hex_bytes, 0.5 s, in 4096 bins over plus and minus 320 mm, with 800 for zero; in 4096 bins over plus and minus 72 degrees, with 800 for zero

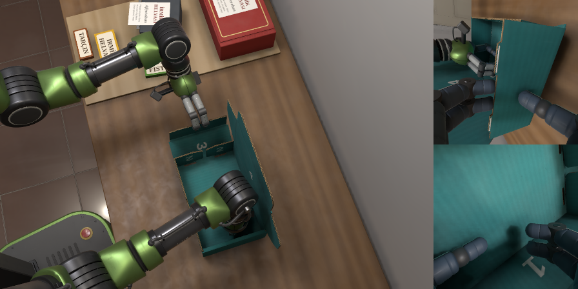R 39 1193 301, 0 88 48, -1 -48 88, 42, tips 0 -29 127, 12 30 130, -12 30 131. L -42 1094 459, 34 55 -76, -22 83 51, 25, tips 0 23 131, 12 -18 131, -12 -19 132. Base. Camera 1208, 0 94 35, 100 0 0

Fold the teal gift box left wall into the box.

80080080080080080082A8008008008008008008008008007EF8C47B9771803802D478007F37F98008008008008017F8800800800
